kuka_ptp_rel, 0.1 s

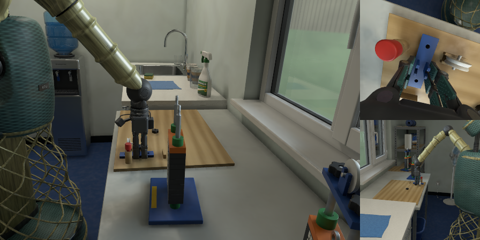R joints 132 17 24 108 -49 -40 23, 710 -139 31, 0 0 -100, -41 91 0, 34. Torso joints 619. Base. Camera 1065 -972 494, -23 91 -35, 97 26 4

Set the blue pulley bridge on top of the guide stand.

GRIP(21.5)
